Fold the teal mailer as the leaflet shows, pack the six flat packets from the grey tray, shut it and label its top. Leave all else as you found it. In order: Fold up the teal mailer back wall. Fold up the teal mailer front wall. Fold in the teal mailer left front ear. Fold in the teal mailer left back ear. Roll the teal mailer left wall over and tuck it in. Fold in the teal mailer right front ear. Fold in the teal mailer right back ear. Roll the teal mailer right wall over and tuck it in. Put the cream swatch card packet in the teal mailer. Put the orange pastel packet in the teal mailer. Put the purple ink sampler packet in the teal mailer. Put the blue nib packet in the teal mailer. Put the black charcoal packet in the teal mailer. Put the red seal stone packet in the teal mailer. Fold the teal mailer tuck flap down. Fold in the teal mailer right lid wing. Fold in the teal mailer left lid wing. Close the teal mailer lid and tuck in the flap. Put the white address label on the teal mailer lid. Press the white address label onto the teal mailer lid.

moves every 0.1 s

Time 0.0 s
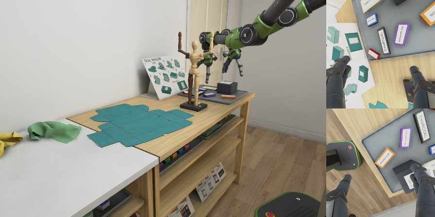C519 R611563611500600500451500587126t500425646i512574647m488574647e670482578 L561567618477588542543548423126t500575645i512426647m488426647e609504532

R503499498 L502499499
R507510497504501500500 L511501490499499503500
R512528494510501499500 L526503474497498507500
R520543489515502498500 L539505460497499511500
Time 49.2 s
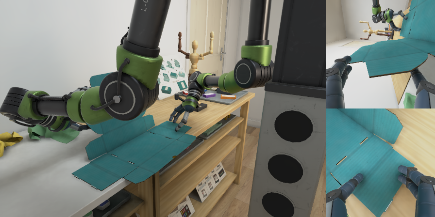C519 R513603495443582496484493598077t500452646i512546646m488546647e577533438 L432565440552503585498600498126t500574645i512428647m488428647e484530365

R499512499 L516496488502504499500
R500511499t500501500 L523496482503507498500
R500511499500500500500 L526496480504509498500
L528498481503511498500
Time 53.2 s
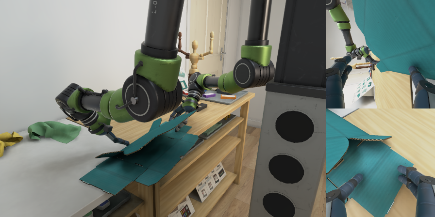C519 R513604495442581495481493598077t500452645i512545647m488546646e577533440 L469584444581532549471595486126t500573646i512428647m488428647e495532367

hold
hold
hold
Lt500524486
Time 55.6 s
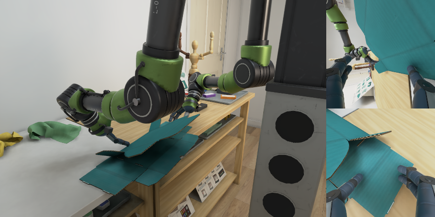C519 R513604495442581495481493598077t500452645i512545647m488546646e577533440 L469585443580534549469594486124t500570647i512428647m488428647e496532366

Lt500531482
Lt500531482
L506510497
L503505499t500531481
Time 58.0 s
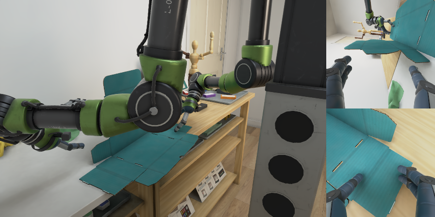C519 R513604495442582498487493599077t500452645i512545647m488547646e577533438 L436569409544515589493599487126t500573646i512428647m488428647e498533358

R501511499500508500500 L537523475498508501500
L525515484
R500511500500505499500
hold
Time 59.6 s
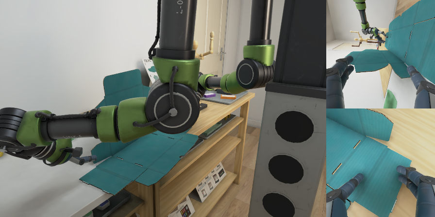C519 R513604494443582501493494600074t500453645i512543646m488546646e578533436 L447575402550517585491599486120t500569646i512433647m488433647e507534357

R493478492506491503500t500525495i500482496m500480497 L548520472499503501500t500489500i500511500m500511500
R490482486508486504500t500518495m500486497 L550521471499504501500t500489500i500511500m500511500
R488490484509483504500t500486497i500508496m500508496 L549521471499504501500t500489500i500512500m500512500
R490496488507487503500t500489488i500505489m500504487 L534515480499503500500t500489500i500511499m500511499
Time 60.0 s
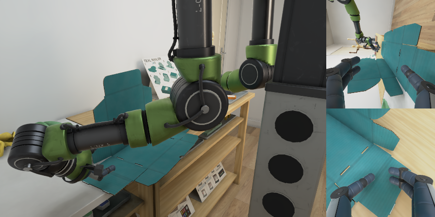C519 R510597491440580500480485597034t500476641i512526641m488527642e580533434 L465583392553518583489598485087t500553646i512449647m488449647e519533359

Rt500493488i500503489m500502488 L518508490t500499500i500501500m500501500
Rt500500498i500503500m500504500 Lt500491499i500507500m500507500
Rt500497499i500504499m500504499 Lt500496499i500503499m500503499
Rt500498501i500498497m500503501 Lt500496499
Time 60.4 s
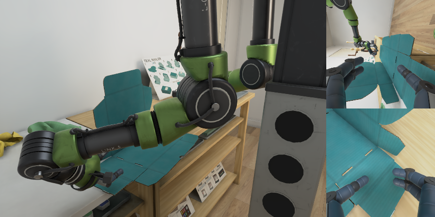C519 R508597489439579499474482595048t500468634i512532635m488532635e581533434 L469585389554519582489598485074t500546646i512455647m488455647e522532360

Rt500507496i500490493m500495497 Lt500500499
Rt500514495i500487494m500490497
R500499498501499500500t500499497i500501500m500500497 L504501497
R497500496503496501500t500497499i500505502m500500498 L511504492500501500500
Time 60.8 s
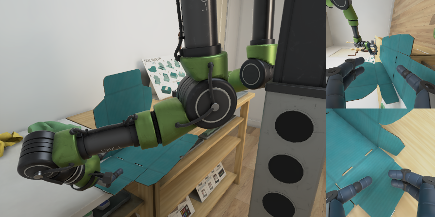C519 R508597489439579499474482595033t500475629i512523628m488527632e581533434 L469585389554519582489598485070t500544644i512457645m488457645e522532360

R495500493504493502500 L518508488
R494501492505491503500 L523510485499502501500
R493500490506488503500 L528512483499502501500
R490500487508485503500 L535515478498503501500
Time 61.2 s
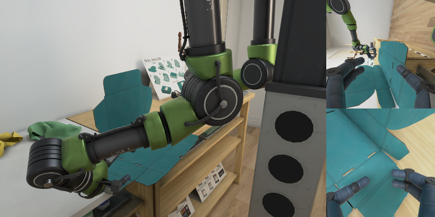C519 R506597487437578497466476591042t500470630i512529631m488529631e582533434 L476588384556520581489598484070t500544644i512457645m488457645e526532362

R488500485510482504500 L535515479499503501500
R486500484511481504500 L525511486
R485500483511480505500 L513505493
R485499483511480504500
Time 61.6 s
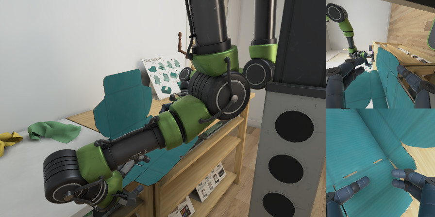C519 R501597482435575492449463578042t500470630i512529631m488529631e583533435 L485592379557520580488598484070t500544644i512457645m488457645e530531366

R485500483511480505500
R485500483511480504500
R485500483511480504500 L500500500
R485499483511480504500
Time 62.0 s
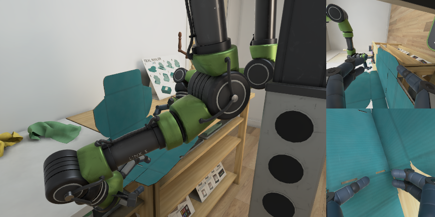C519 R496597476434574487435452558042t500470630i512529631m488529631e584533436 L485592379557521579487598484070t500544644i512457645m488457645e530531366

R485499483511480505500
R485499483511480505500
R485499483511480505500
R485499484511480505500
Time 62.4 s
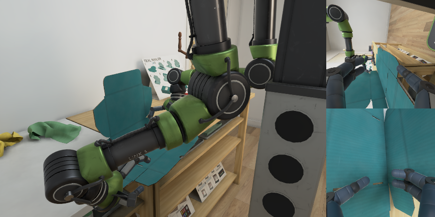C519 R491597470434572480426442534042t500470630i512529631m488529631e584533438 L485592379557521579487598484070t500544644i512457645m488457645e530531366

R485499483511480504500
R485500483511480504500
R485500483511480504500
R485500483511480505500
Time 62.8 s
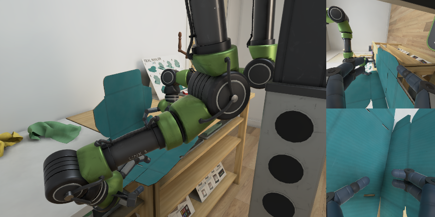C519 R485597464435572474424435509042t500470630i512529631m488529631e583533440 L485592379557521579487598484070t500544644i512457645m488457645e530531366

R485499483511480505500
R485499483511480505500
R485499483511480504500
R485500483511480504500
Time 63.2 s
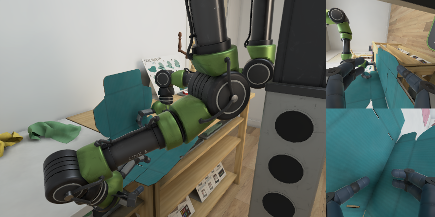C519 R480597459438572469429432482042t500470630i512529631m488529631e582533442 L485592379557521579487598484070t500544644i512457645m488457645e530531366

R486505485510482504500
R489514488508485503500
R493521492505490502500
R497522495
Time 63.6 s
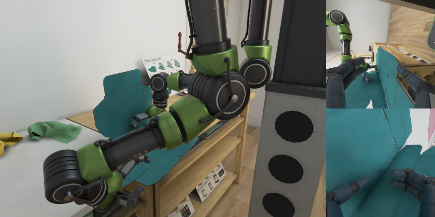C519 R476601454442573465437432463042t500470630i512529631m488529631e579534444 L485592379557521579487598484070t500544644i512457645m488457645e530531366

R500518498501498501500
hold
R501507499
Rt500494503
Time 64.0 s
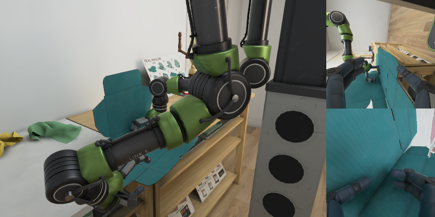C519 R476604454443574465438433460037t500475627i512529631m488529631e578533444 L485592379557521579487598484070t500544644i512457645m488457645e530530366

Rt500493503
R500505499t500492504
Rt500491504
Rt500490505
Rt500489505 L500500499
Rt500488505
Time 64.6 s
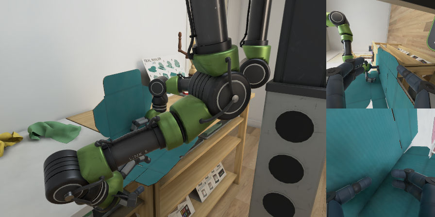C519 R476604454443574465437433460038t500474628i512529631m488529631e578534444 L485592379557521579487598484070t500544644i512457645m488457645e530531366

Rt500487505
Rt500486505 L499499499
Rt500485505
hold
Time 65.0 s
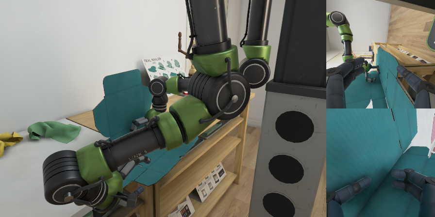C519 R476604454443574465437433460039t500474628i512529631m488529631e578534444 L485592378557521579487598484070t500544644i512457645m488457645e530531366

Rt500484506
Rt500484506 L501500501500501499500
Rt500483506 L506502504502505497500
Rt500483506 L513504508505509495500
Rt500482506 L518505511507513493500
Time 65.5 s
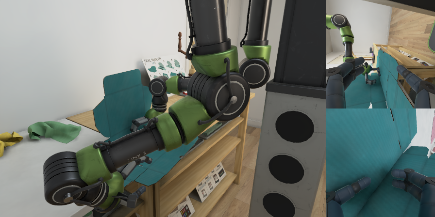C519 R475604454443574465437433460040t500472629i512529631m488529631e578534444 L487592379562517577489598486070t500544644i512457645m488457645e529531365

L521506513508514492500
Rt500482505 L521508517507513493500
Rt500481505 L521509522505511494500
L520511526503507497500
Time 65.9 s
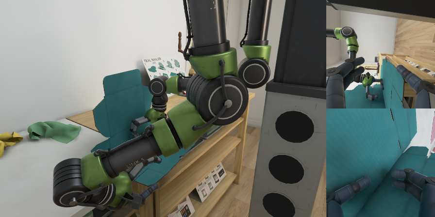C519 R475604454443574465437433460040t500472629i512529631m488529631e578534444 L494595384574506567496600496070t500544644i512457645m488457645e527531361

Rt500480505 L517511527
R501508500 L507508522
R500508501499502501500t500480505 L495504515500501500500
R499508503499503501500t500480505 L487502509500502500500
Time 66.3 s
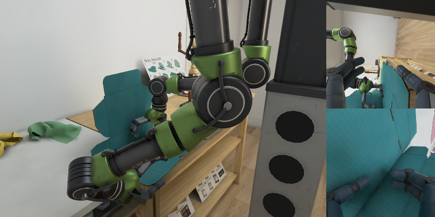C519 R475603454443574465437433461041t500471629i512529631m488529631e578534444 L498597392576504564497600498070t500544644i512457645m488457645e528531358

R497508504499504501500t500479505 L484501506500503500500
R496509505498505501500 L482500504500504500500
R496509506498505501500 L481500504500505500500
R496509506498505501500 L481500504500505500500
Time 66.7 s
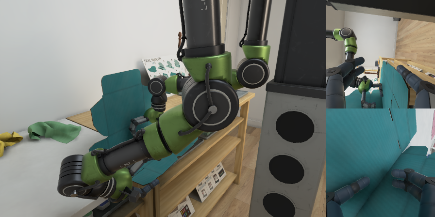C519 R474603455441574468435433464042t500470629i512529631m488529631e577534445 L493598393579503561498600497070t500544644i512457645m488457645e522533357

R496509506499505501500 L481500505500505500500
R496509505499505501500t500479505 L484499504500504501500
L487499503500503501500
R499509502 L491499503
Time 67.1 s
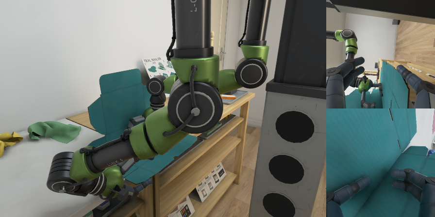C519 R472603457440574471433433467042t500470629i512529631m488529631e576534445 L488598393582503557498600497070t500544644i512457645m488457645e516533357

L495500502
R501510501498501501500
hold
hold
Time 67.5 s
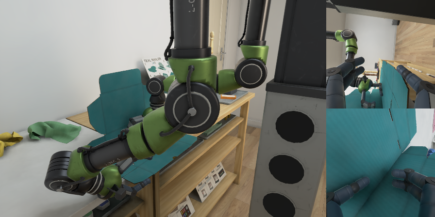C519 R472603457439574472433433468042t500470629i512529631m488529631e575534445 L487598394583504556498600497070t500544644i512457645m488457645e515533357

L506505503498496503500
L514509506496492506500
R501509500499500502500 L517511515494488509500
L515509525493488509500
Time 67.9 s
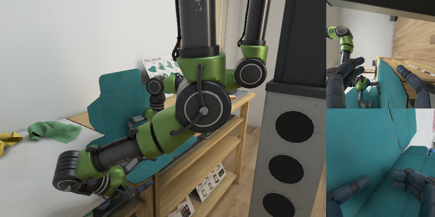C519 R472603457439574472433433468042t500470629i512529631m488529631e575534445 L490600396578510562493599493070t500544644i512457645m488457645e522533356

L511501533494488508500
L507491535495490506500
L502480529496496504500
L499473522497502503500
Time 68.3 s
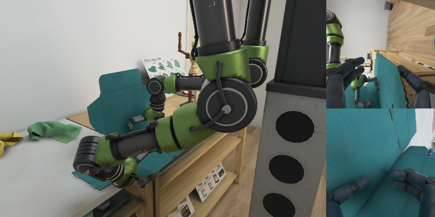C519 R472603457439574472433433468042t500470629i512529631m488529631e575534445 L493599406570521569486598485071t500545644i512457645m488457645e531531351

R501510501t500480506 L496470517498505503500
L493469516497506504500t500497500
L490471519497504504500t500494500
Rt500481505 L486474523496502505500t500493500
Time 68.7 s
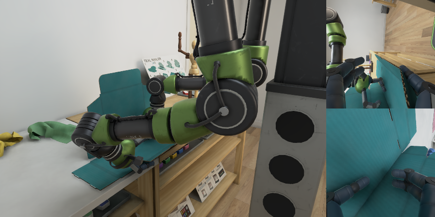C519 R472603457439574472433433468042t500470630i512529631m488529631e575534445 L492590410572526564481597482075t500549644i512457645m488457645e530530348

L484479527495501506500t500492500
L482485530494501508500t500491500
L482492532493501510500t500491500
L483498532492501511500t500493500
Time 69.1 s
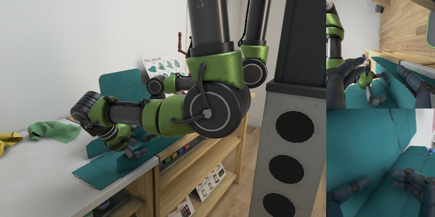C519 R472603457439574472433433468042t500470630i512529631m488529631e575534445 L486584419570537561473593474070t500543644i512457645m488457645e525531347

L485504533492501511500t500495500
L486509534493501510500
L488514533494501509500t500498501
L489517532495501508500t500501501
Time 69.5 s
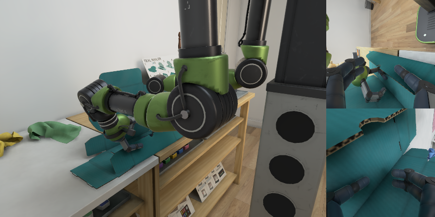C519 R472603458439574472433433467042t500470630i512529631m488529631e575534445 L482586429565551557463586465065t500539644i512457645m488457645e517533349

R502510498 L491520526496501506500t500502501
L493519519497501505500t500503500
L495515513t500507500
Lt500512501
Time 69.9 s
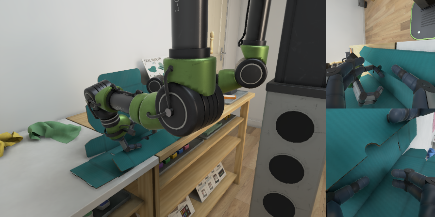C519 R472603458439574473434433467043t500469630i512529631m488529631e575534445 L480591435562558553458581460058t500532643i512457645m488457645e513533352

Lt500515501
Lt500519502
Lt500521502
Lt500524502
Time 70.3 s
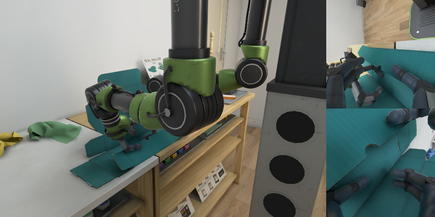C519 R472603457439574472434433467043t500469630i512529631m488529631e575534445 L480592435561559553457581460058t500532643i512457645m488457645e512533352

Rt500482504 Lt500526501
Lt500528501
Lt500530500
L496507507t500532499
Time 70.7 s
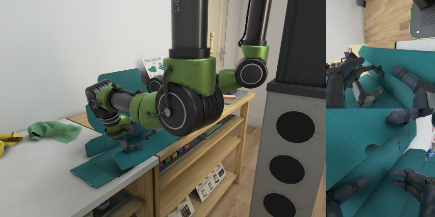C519 R472603457438574472434433467043t500469630i512529631m488529631e575534445 L481591435561559553457581460060t500534643i512457645m488457645e512533352

Lt500534499
Rt500483504 Lt500535498
Lt500537498
Lt500538497
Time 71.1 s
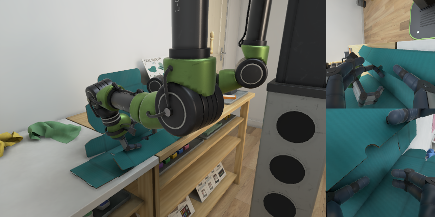C519 R472603457438574472434432467043t500469630i512529631m488529631e575534445 L481591435561559553457581459062t500536644i512457645m488457645e512533352

Lt500538496
Lt500539495
Lt500540495
hold
hold
Rt500484504
hold
hold
Rt500484503
hold
hold
hold
hold
hold
hold
hold
hold
Rt500485504
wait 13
Rt500486505
L494505500504502499500
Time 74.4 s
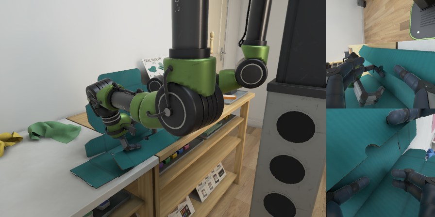C519 R472603457438574472434432467043t500470629i512529631m488529631e575534445 L481590436561559553457581459064t500538644i512457645m488457645e512533352

L493494491506504496500
L494486480509505493500
L497483469511504491500
L503487462512502488500t500525494
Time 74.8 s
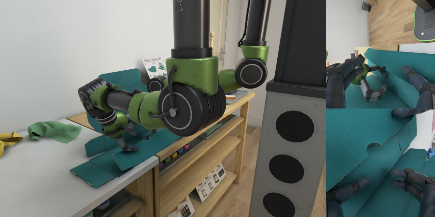C519 R472603458439574472434432468041t500472629i512529631m488529631e576534445 L480587432566553554461585465082t500556644i512457645m488457645e515533351

Rt500483504 L509492459513501486500t500513496
L512500458513500486500t500501499
Rt500483504 L513507457512500486500t500493502
Rt500483504 L510510465509500489500t500487503
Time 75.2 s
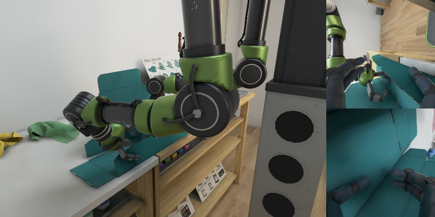C519 R472603458439574472433433468042t500471629i512529631m488529631e575534445 L484584417573531560476595480095t500569641i512457645m488457645e522532350

L506507479t500481503
Lt500481502
L501501498t500485501
Rt500483505
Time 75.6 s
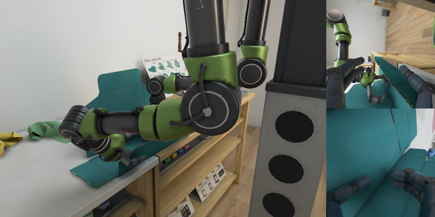C519 R472603458439574472433433468042t500470629i512529631m488529631e575534445 L485585411575524561482597484074t500548644i512457645m488457645e524532351

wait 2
Rt500482505
L499501500
L499502500
hold
